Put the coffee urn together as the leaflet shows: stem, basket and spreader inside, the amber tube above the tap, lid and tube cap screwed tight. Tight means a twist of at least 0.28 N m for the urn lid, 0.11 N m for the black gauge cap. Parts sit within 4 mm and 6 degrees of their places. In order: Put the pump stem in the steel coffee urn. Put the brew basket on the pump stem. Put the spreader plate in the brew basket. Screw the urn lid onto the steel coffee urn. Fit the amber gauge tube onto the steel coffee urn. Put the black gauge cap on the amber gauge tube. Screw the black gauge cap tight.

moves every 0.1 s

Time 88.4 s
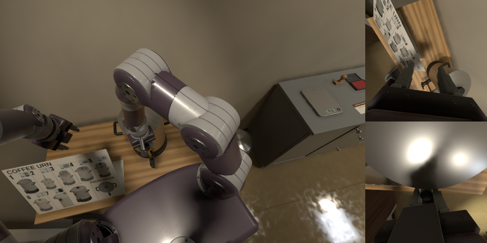C559 R458684326500600500583500555034e479561312 L398641316486595526537480591059e432541255

R501499499501447500500
R501500499500447499500
R501500499500448499500
R501499499500448500500
R501499500500447500500
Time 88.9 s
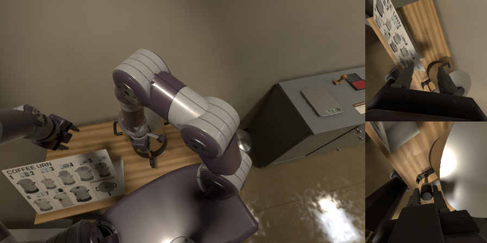C559 R458684325500600500497500600034e479562312 L399641316486595526537480591059e433541255

R501499500500447500500
R501499499500448500500
R501499499500448500500
R501499499500447500500
R501499499500447500500
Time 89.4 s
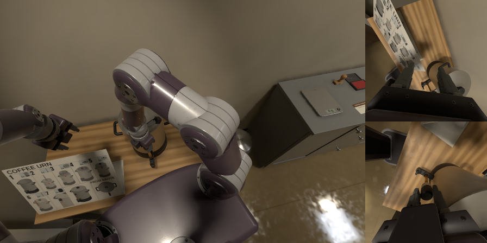C559 R458684326500600500419500559034e479561312 L398641316486595526537480591059e432541255

R501500499500447501500
R501500500500449501500
R501499500500455500500
R501499499501463500500
R501499499501474500500
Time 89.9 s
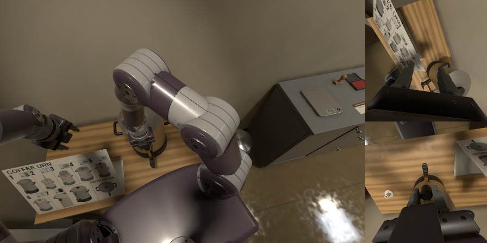C559 R458684326500600500407500464034e479562312 L398641316486595526537480591059e432541255

R501499499500484500500
R501499499500492500500
R501499500500498500500
hold
R501500499500501500483
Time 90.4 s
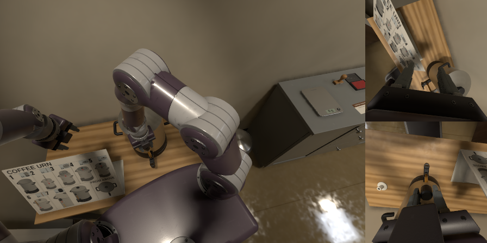C559 R458684326500600500414500450034e479561312 L398641316486595526537480591059e432541255

hold
R501499499
hold
R501499499500503501500
R501499499500516501500
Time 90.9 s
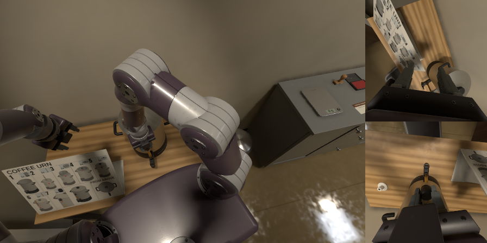C559 R458684326500600501412500452028e479561312 L399641316486595526537480591059e433541255

R501499499500532500500
R501499499500543500500
R501499499500548501500
R501499499500550501500
R501499499500551500500
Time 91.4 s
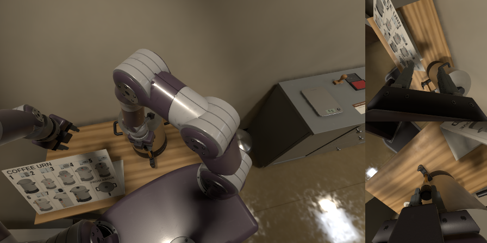C559 R458684326500600500404500529028e479562312 L399641316486595526537480591059e433541255

R501499499500551501500
R501499499500551501500
R501499499500551500500
R501499499500551500500
R501499499500551500500
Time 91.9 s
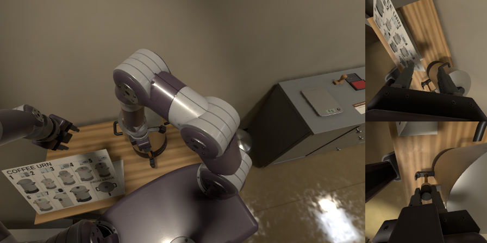C559 R458684326500600500472500596028e479562312 L399641316486595526537480591059e433541255

R501499499500551500500
R501499499501551500500
R501499499501551500500
R501499499500550500500
R501499499500550500500
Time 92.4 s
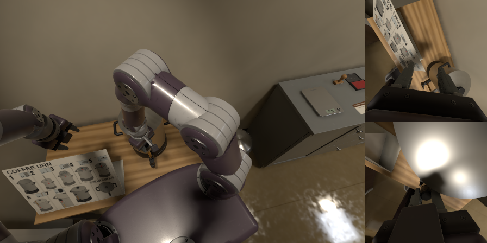C559 R458684326500600500556500583028e479562312 L399641316486595526537480591059e433541255

R501499499500551500500
R501499499500551500500
R501499499500551500500
R501499499500551500500
R501499499500551500500
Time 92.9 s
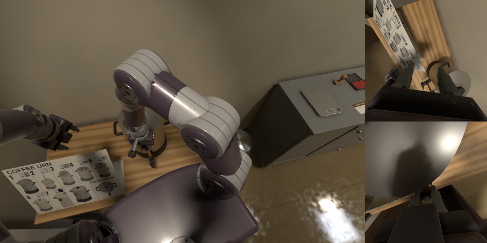C559 R458684326500600500599500489028e479562312 L399641316486595526537480591059e433541255

R501499499500550500500
R501499499500551500500
R501500499500551500500
R501500499500551500500
R501499499500550500500
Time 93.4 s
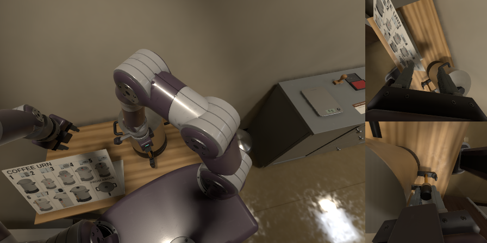C559 R458684326500600500547500412028e479562312 L399641316486595526537480591059e432541255

R501500499500545500500
R501500499500538500500
R501499499500531500500
R501499499500524500500
R501499499500519500500
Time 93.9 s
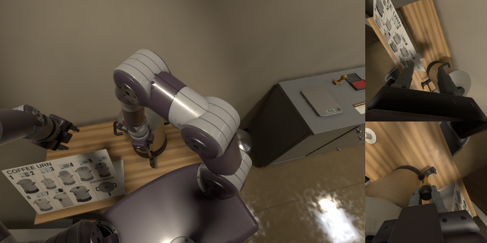C559 R458684326500600500483500402028e479562312 L399641316486595526537480591059e433541255

R501499499500514500500
R501499499500508500500
hold
hold
R501499499500501500510
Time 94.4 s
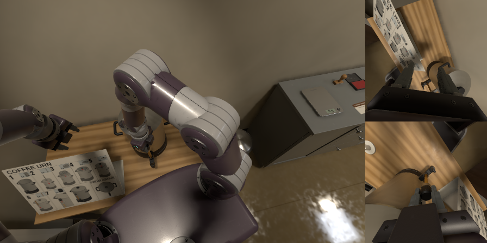C559 R458684326500600500470500405028e479562312 L399641316486595526537480591059e433541255

R501499499500501500506
hold
hold
hold
R501494500
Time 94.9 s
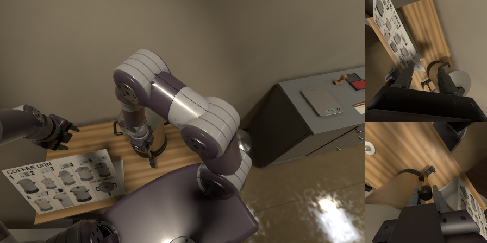C559 R458684326500600500469500405034e479562312 L398641316486595526537480591059e432541255

R501488499
R501481498
R502475498500500500509
R505469498501500501500
R508464499502501503523
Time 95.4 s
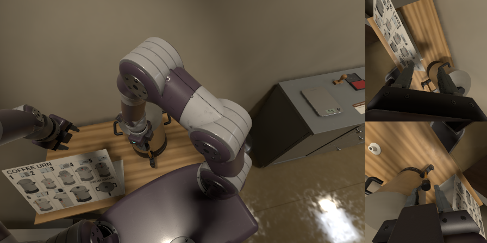C559 R459670325498600502469501405057e486553308 L399641316486596526537480591059e433541255

R511460506504504506500
R513457514506507508509
R514458521508509510500
R513462525508510510500
R513467525507509508500
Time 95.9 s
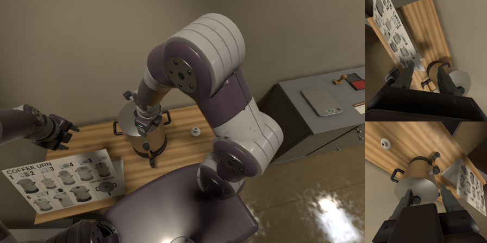C559 R465649335482597515455506411070e506539299 L398641316486595526537480591059e432541255

R513471521506508506500
R510479514504506503500
R507487508502504500500
R503494504
hold
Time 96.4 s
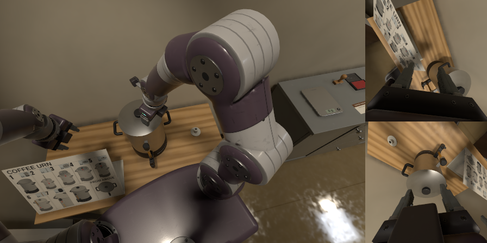C559 R469641341480596521448508415070e514535294 L398641316486595526537480591059e432541255

hold
hold
R501499499
hold
hold
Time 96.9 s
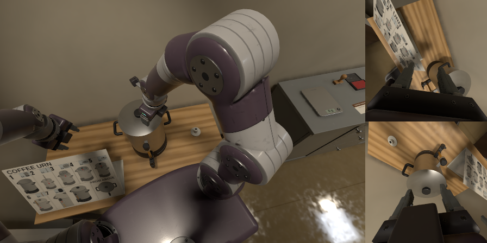C559 R469641341480596521448508415070e514535294 L398641316486595526537480591059e432541255

hold
hold
hold
hold
hold
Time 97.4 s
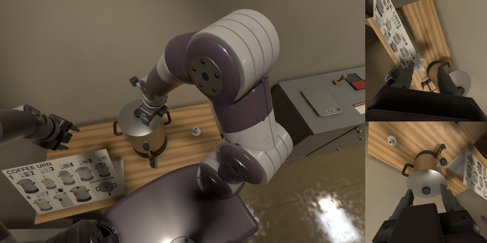C559 R469641341480596521448508415070e514535294 L398641316486595526537480591059e432541255

done
